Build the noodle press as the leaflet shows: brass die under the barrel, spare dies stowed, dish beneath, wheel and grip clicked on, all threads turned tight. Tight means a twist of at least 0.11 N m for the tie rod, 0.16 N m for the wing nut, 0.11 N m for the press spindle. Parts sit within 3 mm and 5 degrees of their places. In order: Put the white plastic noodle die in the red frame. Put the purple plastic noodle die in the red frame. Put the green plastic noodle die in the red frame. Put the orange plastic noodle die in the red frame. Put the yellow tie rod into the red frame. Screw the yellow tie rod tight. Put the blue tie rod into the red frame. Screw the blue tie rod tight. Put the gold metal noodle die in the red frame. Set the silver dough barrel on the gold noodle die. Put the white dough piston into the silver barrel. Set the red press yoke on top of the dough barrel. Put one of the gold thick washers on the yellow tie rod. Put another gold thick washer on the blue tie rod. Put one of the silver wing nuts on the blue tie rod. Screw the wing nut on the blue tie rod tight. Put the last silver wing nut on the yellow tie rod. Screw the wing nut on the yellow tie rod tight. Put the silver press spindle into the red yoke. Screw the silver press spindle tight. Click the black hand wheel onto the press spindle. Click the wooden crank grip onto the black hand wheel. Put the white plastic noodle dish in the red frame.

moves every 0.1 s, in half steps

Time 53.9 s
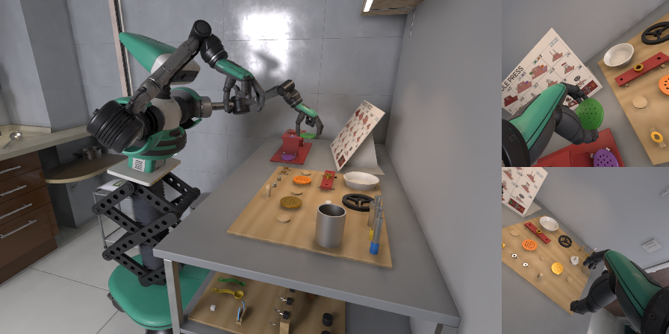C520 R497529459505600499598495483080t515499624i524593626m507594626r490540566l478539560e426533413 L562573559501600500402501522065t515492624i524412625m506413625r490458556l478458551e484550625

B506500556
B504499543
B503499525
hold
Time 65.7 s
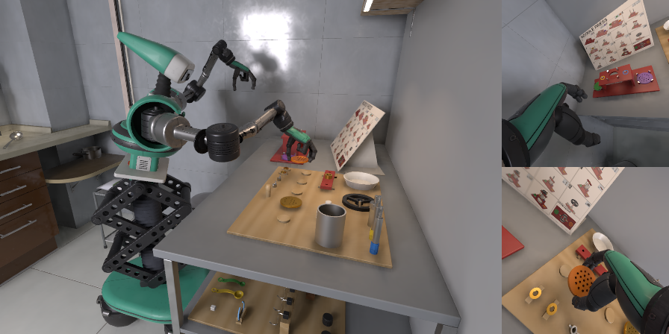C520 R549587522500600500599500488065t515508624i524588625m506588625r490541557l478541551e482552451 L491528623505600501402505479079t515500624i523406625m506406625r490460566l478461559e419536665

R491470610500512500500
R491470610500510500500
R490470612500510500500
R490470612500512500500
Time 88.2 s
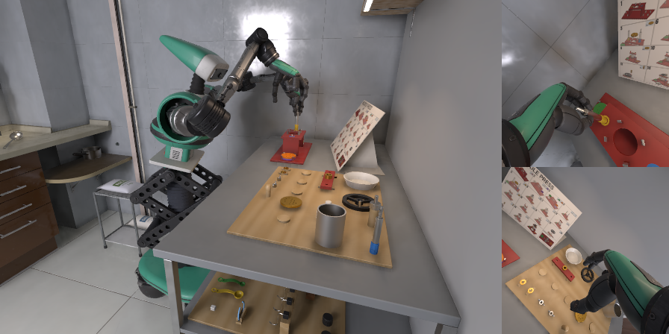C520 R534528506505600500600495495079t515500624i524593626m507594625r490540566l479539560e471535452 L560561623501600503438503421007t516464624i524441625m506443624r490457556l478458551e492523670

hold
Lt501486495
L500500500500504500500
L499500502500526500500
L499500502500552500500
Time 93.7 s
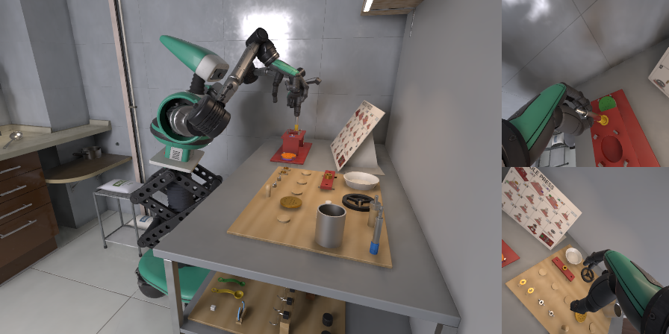C520 R534528506505600500600495495079t515500624i524593626m507594625r490540566l479539560e471535452 L560562623500600499483499401010t516466624i524441625m506442625r490460566l479461559e495511656

L500500500500598500500t502479492i498508496m499508496l501500497e455502569
L499498502501608498500t501481493r500500497
L499498502501610498500r500500497l501500497
L499498502500612500500i499509497r500500497e441538583
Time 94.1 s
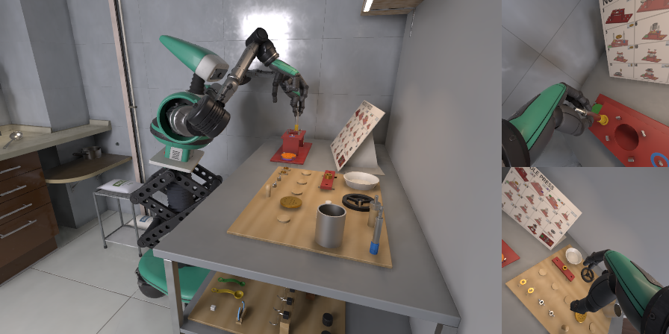C520 R534528506505600500600495495079t515500624i524593626m507594625r490540566l479539560e471535452 L560562623499600500420499440007t516464623i523442624m506443624r490460561l479461556e486514672

L499498502498612499500r500500497l500500498
L500498500498612499500t500483493r500500497l500500498
L500500500498612499500
L500500500498612499500i498508497r500499498l500499498e472542534
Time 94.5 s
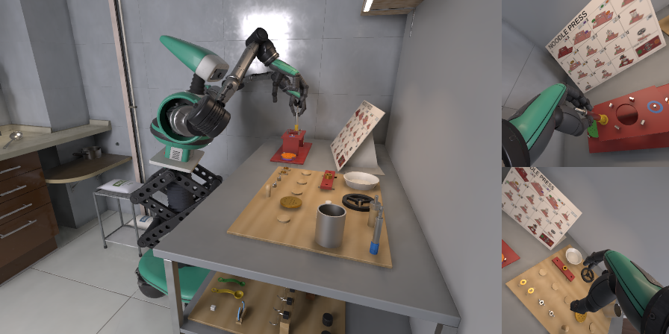C520 R534528507505600500600495496079t515500624i524593626m507594625r490540566l479539560e471535452 L560562624499600500401499516007t516464623i524442624m505443624r491460558l479461553e476524685

L500500500497610500500
L500500500500610500500
L500500500500612500500t499483494r499499499l500499499
L500500500500612500500
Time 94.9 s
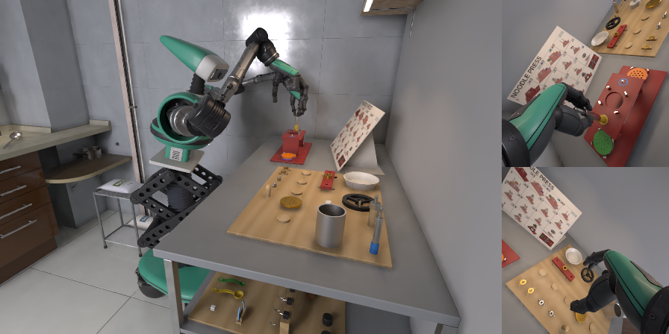C520 R534528506505600500600495495079t515500624i524593626m507594625r490540566l479539560e471535452 L560562624499600500441499581007t516464623i524442624m505443624r490459557l479459552e477530687

L498500499497610500500e558504462
L498500499498596499500r500499499l500499499
L498500499500578500500
L498500499500548500500
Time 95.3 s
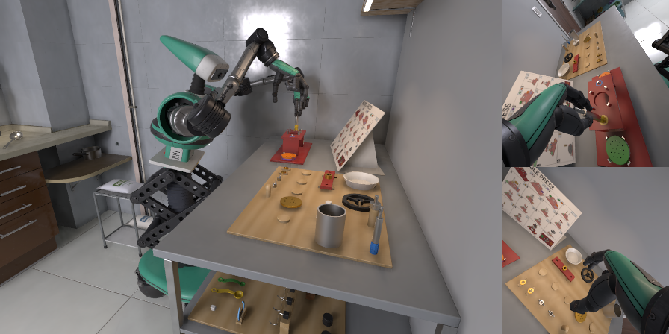C520 R534528506505600500600495495079t515500624i524593626m507594625r490540566l479539560e471535452 L560562624500600499500501600007t515465623i524442624m505443624r490458556l478458551e488531679

hold
hold
hold
Lt500489497i499505499m500505498
Lt500498500i500501500m500501500
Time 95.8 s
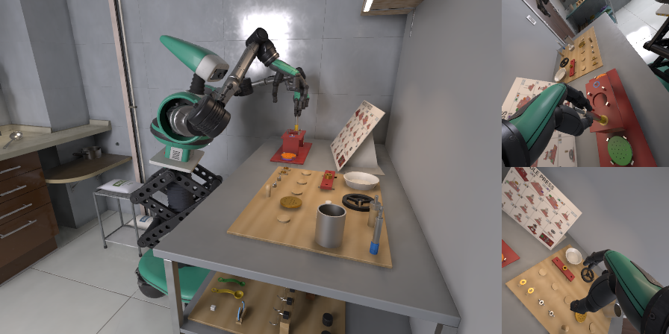C520 R534528506505600500600495495079t515500624i524593626m507594625r490540566l479539560e471535452 L560562624500600499504501600007t515465624i524442624m505443624r490458556l478458551e489531677

Lt500501500i500499500m500499500
L498500499t500501500i500498500m500498500
Lt500501500i500497500m500497500
Lt500502500i500497500m500497500
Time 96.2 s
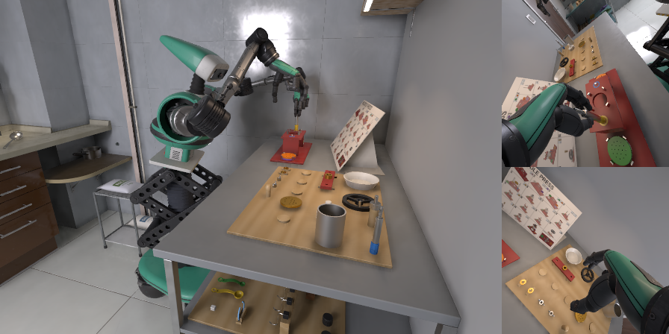C520 R534528506505600500600495495079t515500624i524593626m507594625r490540566l479539560e471535452 L560562623500600499504501600012t515468624i524440625m505441625r490458556l478458551e489531677

Lt500505499i500495500m500494500r500501502l500501502
Lt500505500i500495501r500501504l500501503
Lm501496500l501502506
Lm501498501r500501506l500501504
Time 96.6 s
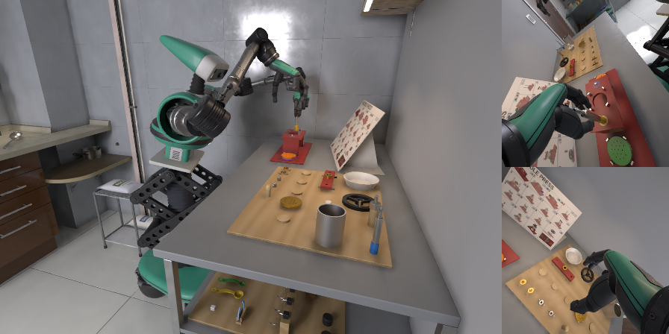C520 R534528506505600500600495495079t515500624i524593626m507594625r490540566l479539560e471535452 L560562623500600499504501600023t515473624i524435625m506435625r490459560l478460554e489531677

L500498500500492500500i500499500l500500503
L500498500500468500500r500501504l500500502e476496519
L499500502500440500500i500499500r500500502
L499498502500414500500r500500502l501500501
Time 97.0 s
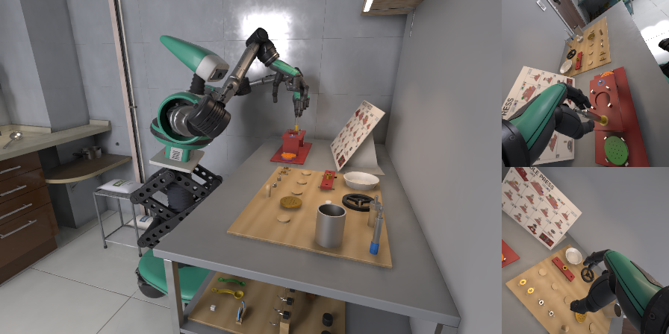C520 R534528506505600500600495495079t515500624i524593626m507594625r490540566l479539560e471535452 L560562624499600500482500598025t515473624i524434626m506434626r490460565l478460558e485531681

L499498502500396500500l501500501e436492543
L497498500500390500500
L498498499498390499500l500501501
L500498497501388498500
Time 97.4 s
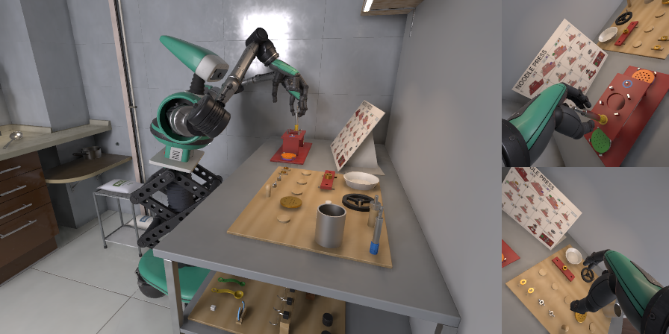C520 R534528506505600500600495495079t515500624i524593626m507594625r490540566l479539560e471535452 L560562624499600500420499560025t515473624i524433626m506434626r490460566l479461559e475529687

L501498498501388498500e499466489
L501498498501388498500
L500498500501388498500e530446458
L500498500502388501500
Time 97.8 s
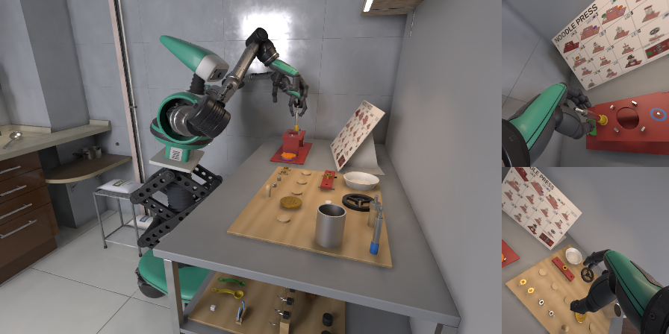C520 R534528506505600500600495495079t515500624i524593626m507594625r490540566l479539560e471535452 L560562624499600499401499484025t515473624i524433626m506434626r490460566l478461559e477521683

L500496500502388501500e552442426
L500500500502388501500
L500498500504386501500t500496500i500505500m500505500
L500498500503386503500t500495500i500506500e559474408
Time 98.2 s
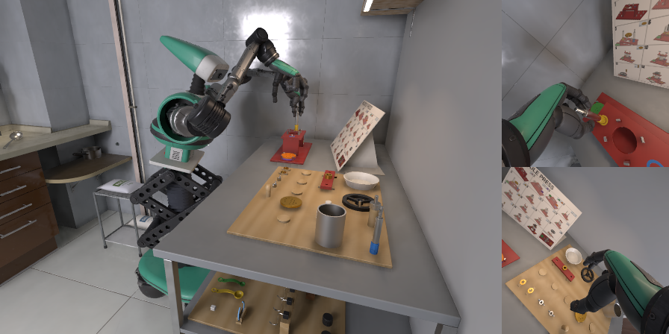C520 R534528506505600500600495495079t515500624i524593626m507594625r490540566l479539560e471535452 L560562624500600498442499418023t515472624i524435626m506435626r490460566l478461559e488512668

L498498499503394503500t500495500i500506500m500506500
L498500499502414501500t500496500i500506500m500506500e536488429
L498500499502440501500t500496500e521486444
L500498500502470501500t500498500
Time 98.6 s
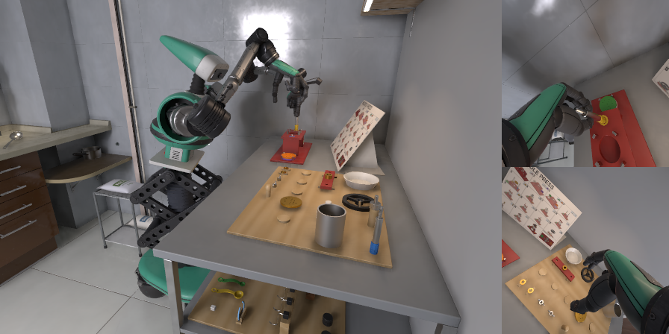C520 R534528506505600500600495495079t515500624i524593626m507594625r490540566l479539560e471535452 L560562624500600499500499400011t514468625i524442626m506442626r490460566l478461559e495509653

L497498500502500501500t501494498i499504498m500503498r500500499
L497500500500532500500t502486495i498507497m499507496r500500497l501500498
L499498502500560500500t503480493i498510496m499509495
L499498502500588500500t502481493r500500497l501499497
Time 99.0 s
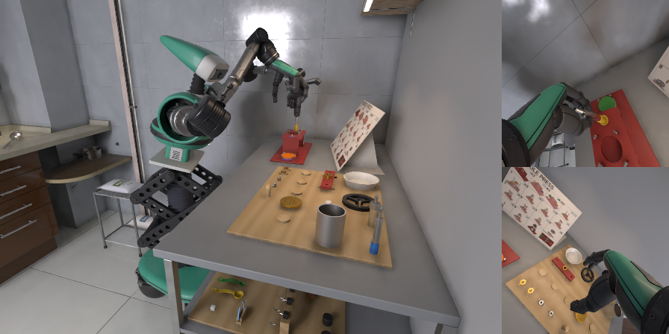C520 R534528506505600500600495495079t515500624i524593626m507594625r490540566l479539560e471535452 L560562623500600500483500401008t515466624i524443625m506444624r490460564l479461558e493508656

L499498502500604500500t502480493i498511496m500508497r500500497
L499498502500610500500r500500497l501500498
L500498500500612500500m500508496r500500497l500500498e444534586
L500498500498612499500
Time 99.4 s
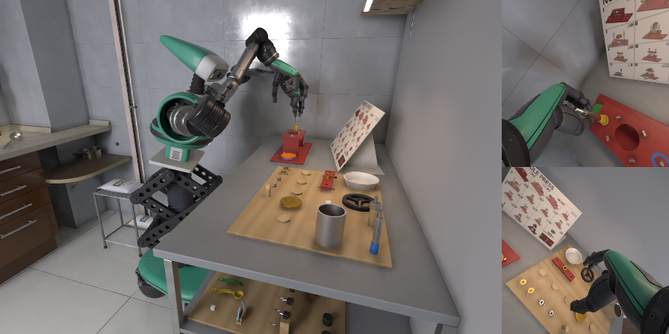C520 R534528506505600500600495496079t515500624i524593626m507594625r490540566l479539560e471535452 L560562624499600500420499440007t516465624i525443625m506444625r490460560l479460555e483513673

L500498500498612499500t500481493r500499497l500500498
L500498500498612499500e453554560
L498498499498612499500t500482493m499508496l500499498
L498498499498610499500r499499498
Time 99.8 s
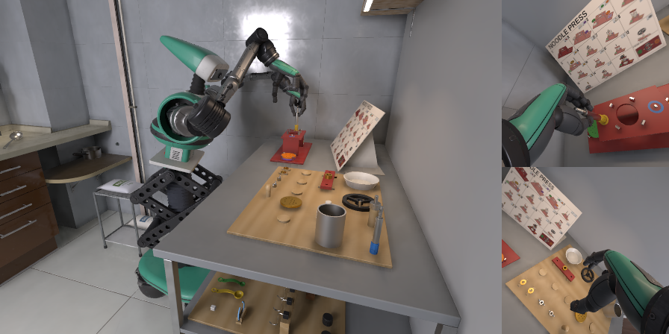C520 R534528506505600500600495495079t515500624i524593626m507594625r490540566l479539560e471535452 L560562624499600500401499516007t515465624i525443625m506444625r491459558l479460553e474524686

L498500499499610502500
L500500500499612502500e518520497
L500500500498612499500r500498499l500499499
L500500500498612499500
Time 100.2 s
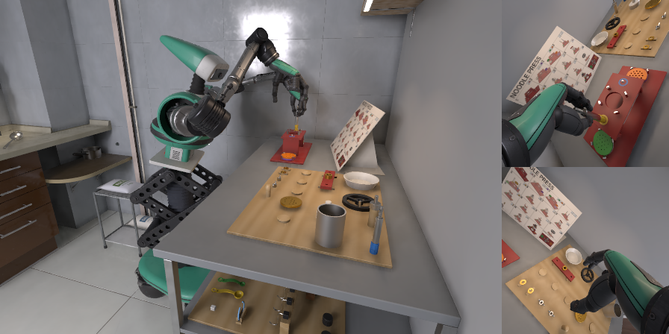C520 R534528506505600500600495495079t515500624i524593626m507594625r490540566l479539560e471535452 L560562624499600500441499581006t515465624i524443625m505444625r490458556l478459552e477529686

L498498499500604500500
L498498499500588500500e554502457
L498498499500562500500
L498498499500532500500
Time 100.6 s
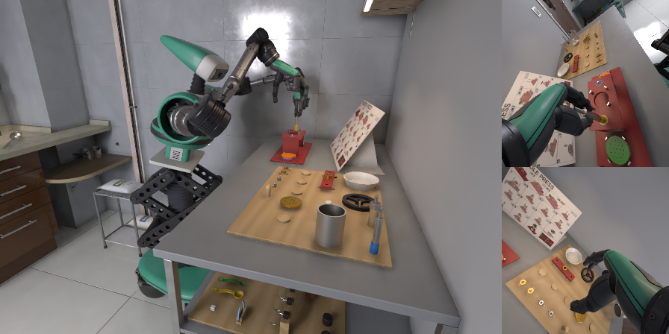C520 R534528506505600500600495495079t515500624i524593626m507594625r490540566l479539560e471535452 L560562624500600500500500600006t515465624i524443625m505444625r490457556l478458551e488530678

hold
hold
L497498500500500500500
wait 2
Lt500488496i498507498m500505498
Lt500498500i500501500m500501500
Lt500501500i500499500m500499500
Lt500501500i500498500m500498500
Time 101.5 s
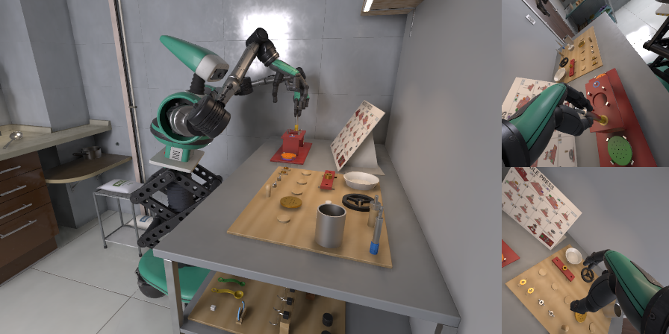C520 R534528506505600500600495495079t515500624i524593626m507594625r490540566l479539560e471535452 L560562624500600499504501600009t514467624i525442626m505443625r490457556l478458551e489530677

Lt500501500i500498500m500498500
Lt500502500i500497500m500497500
Lt501507500i500492500m500492500r500502502l500501502
Lm501491500r500501504l500501503
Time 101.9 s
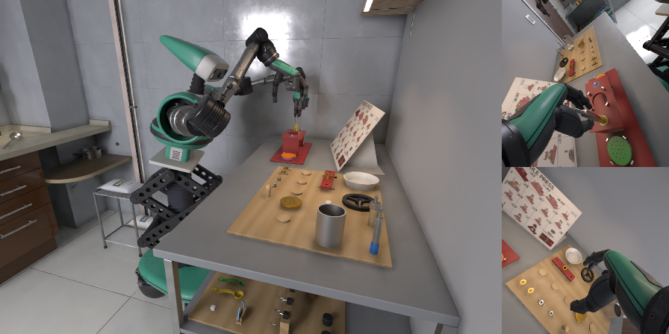C520 R534528506505600500600495495079t515500624i524593626m507594625r490540566l479539560e471535452 L560562624500600499504501600021t515472624i524436626m505436625r490458557l478459552e489530677

Lt500503500m501495500r500503505l501503504
Li499499500r500501506l501501505
L500500500500490500500
L500500500500468500500r500499503l500500503
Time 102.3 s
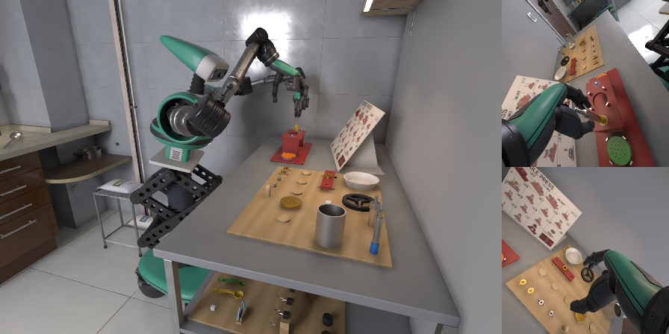C520 R534528506505600500600495495079t515500624i524593626m507594625r490540566l479539560e471535452 L560562624500600500499500600025t515473624i524433626m506433625r490460563l479460557e489530677

L500498500500440500500r500500502e456492534
L499498502500414500500r500500502
L499498502500398500500l501500501
L498498499500392500500r500500501
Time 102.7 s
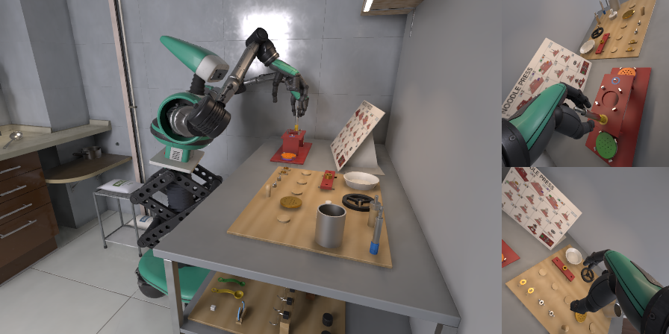C520 R534528506505600500600495495079t515500624i524593626m507594625r490540566l479539560e471535452 L560562624499600500441499581025t515473624i524433626m506433625r490460566l479461559e479529685

L498498499500392497500e459480518
L498498499500394497500
L500498500501394498500
L501500498500392500500
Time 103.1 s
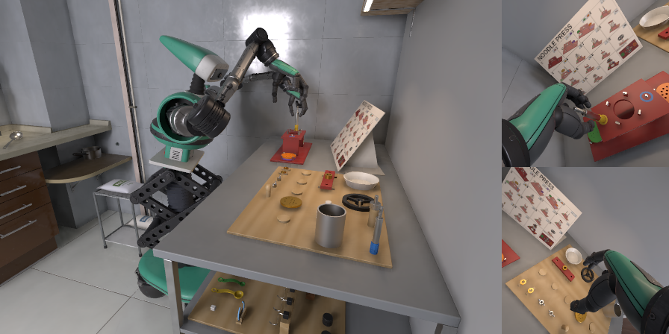C520 R534528506505600500600495495079t515500624i524593626m507594625r490540566l479539560e471535452 L560562624499600499402499518025t515473624i524433626m506433625r490460566l479461559e473525687

L501498498500388500500
L500498500503388500500
L500498500503388500500
L500498500502388501500
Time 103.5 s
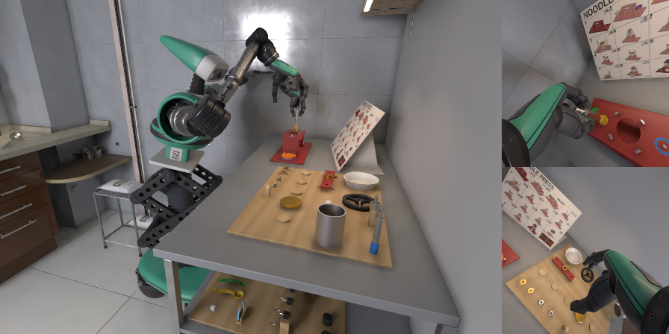C520 R534528506505600500600495495079t515500624i524593626m507594625r490540566l479539560e471535452 L560562624500600498418499443025t515473624i524433626m506433625r490460566l479461559e481516677

L500498500502386501500t500497500i500504500m500503500
L500500500503388503500t500495500i500506500m500505500e559472408
L498500499503392503500i500506500m500505500
L498500499503408503500t500496500i500506500m500505500e539484423
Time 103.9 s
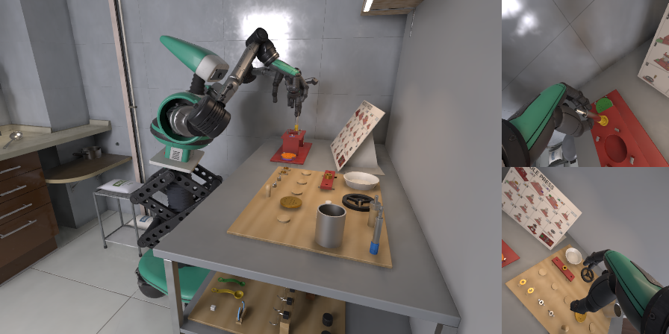C520 R534528506505600500600495495079t515500624i524593626m507594625r490540566l479539560e471535452 L560562624500600499482499402015t515469624i524440626m506438625r490460566l479461559e493511660

L498500499500432503500t500496500i500505500m500505500e525486440
L500498500502464501500t500496500m500504500
L499500502500494500500t501495499i499503499m500501499
L499500502500528500500t502487496i499507497m500504497r500500497l500500498
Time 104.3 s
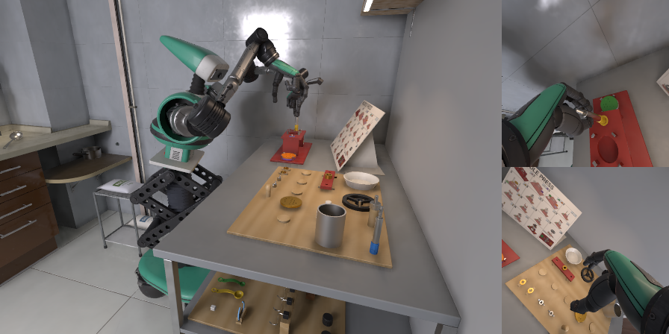C520 R534528506505600500600495495079t515500624i524593626m507594625r490540566l479539560e471535452 L560562624500600500501499400010t514467625i524442626m506442625r490460566l479461559e496509652

L499500502500554500500t503480492i498510495m500507495
L499498502500582500500i498510496m500507497r500500497l501500497
L499498502500602500500t502480492i498512496m500508497r500500497
L499498502500610500500r500500497l501500498
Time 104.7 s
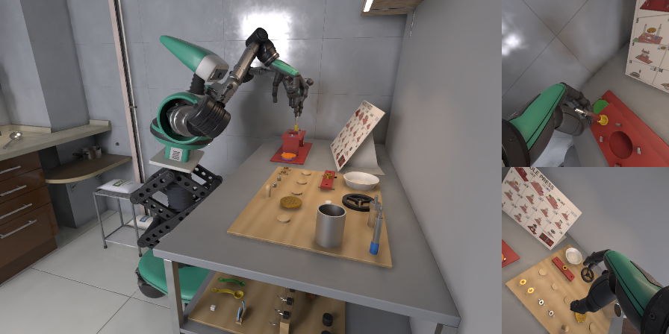C520 R534528506505600500600495495079t515500624i524593626m507594625r490540566l479539560e471535452 L560562624499600500444499417007t515465624i524443625m507443624r490460562l480461556e489510664

L499498502500612500500r500500497l500500498e444532586
L500498500500612500500r500500497l500500498
L500498500498612499500
L500498500498612499500r500499497l500499498e452556564
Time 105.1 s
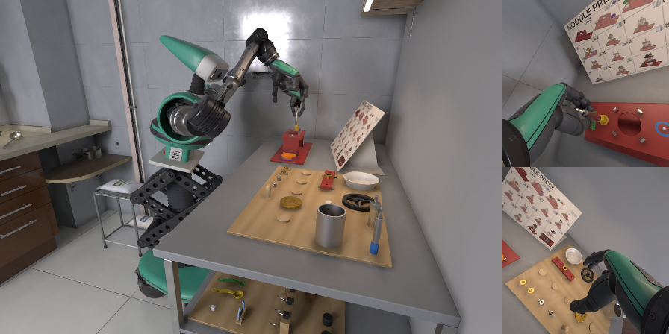C520 R534528506505600500600495495079t515500624i524593626m507594625r490540566l479539560e471535452 L560562624499600500402499482007t515465624i525444625m507443624r490460559l479461554e479518680

L499500502498612499500
L498500499498612499500
L500500500498612499500t502481493r499499499l500499499
L500500500499612502500e513522500
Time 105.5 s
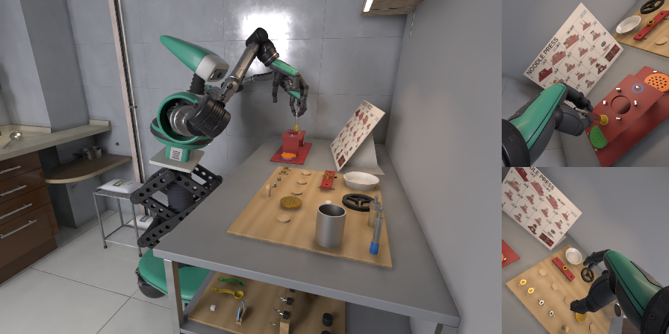C520 R534528506505600500600495495079t515500624i524593626m507594625r490540566l479539560e471535452 L560562624500600500418499557007t515465624i525444626m507443624r490459557l479459552e474528687

L499500502499612502500
L498500499499612502500r500498499l500499499
L498500499497608500500e560506459
L497500500497590500500
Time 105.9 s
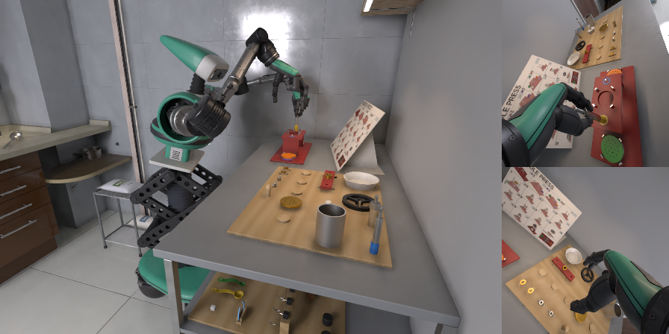C520 R534528506505600500600495495079t515500624i524593626m507594625r490540566l479539560e471535452 L561562624500600499481500598007t515465624i525444626m507443624r490457556l478458551e483530682

L497498500500568500500
L497498500500538500500
Lt503485495i497509497m499506498
Lt503487496i497508497m499504498
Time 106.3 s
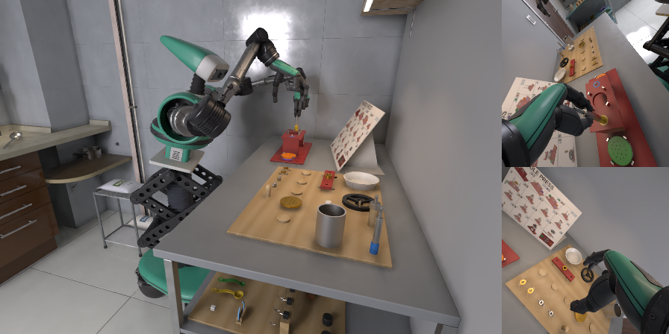C520 R534528506505600500600495495079t515500624i524593626m507594625r490540566l479539560e471535452 L560562624500600499504501600007t515465624i524443626m506443625r490457556l478458551e489531677

Lm499505498
Lt502490497i498507497m500504498
Lt501497499i500502499m500501499
Lt501500500i501499500m500499500
Lt500501500i500499500m500498500
Lt500502500i500498500m500498500
Lt500502500i500498500m500498500
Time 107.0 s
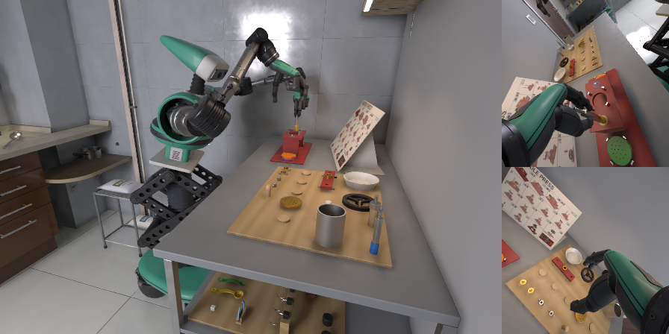C520 R534528506505600500600495495079t515500624i524593626m507594625r490540566l479539560e471535452 L560562624500600499504501600013t514468624i524441626m506440625r490457556l478458551e489530677

Lt501506500i500492500m500494500r500501502l500501501
Lt501505500i500492500m501493500r500502504l500502504
Lr500503505l501503504
Li499498500m500498501r500501506l501501505
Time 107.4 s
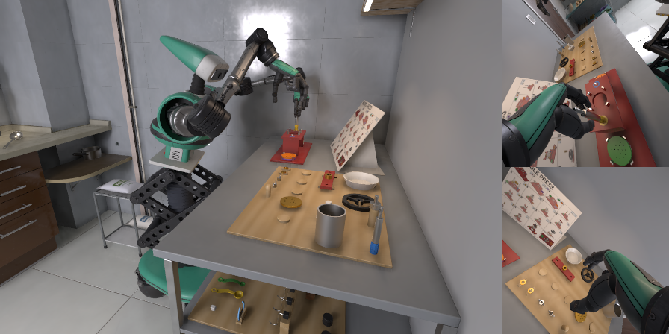C520 R534528506505600500600495495079t515500624i524593626m507594625r490540566l479539560e471535452 L560562624500600499504501600025t515473624i524433626m507433625r490459560l478461555e489530677

L500500500500494500500
L500500500500474500500r500499503l500500503
L500498500500446500500r500500502e461492530
L499498502501418498500l500500502
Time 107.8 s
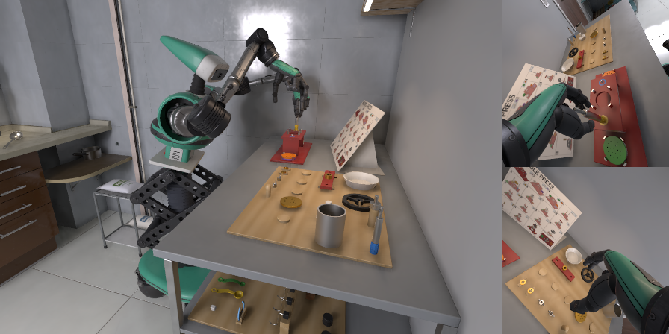C520 R534528506505600500600495495079t515500624i524593626m507594625r490540566l479539560e471535452 L561562624499600500478500598025t515473624i523433626m506433626r490459565l478461558e486530680

L497498500501400498500r500501501
L497498500500392500500r500501501
L498498499498392499500e456484521
L501498498498394499500
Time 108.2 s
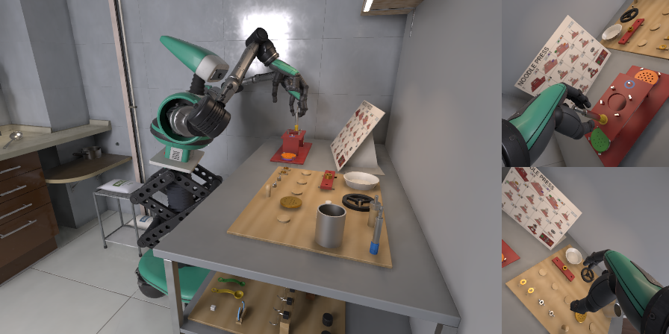C520 R534528506505600500600495495079t515500624i524593626m507594625r490540566l479539560e471535452 L560562624499600500417500556025t515473624i523433626m506433626r490460566l478461559e475528687

L501498498500394500500
L500498500500392500500
L500498500501390498500e525446461
L500498500503388500500
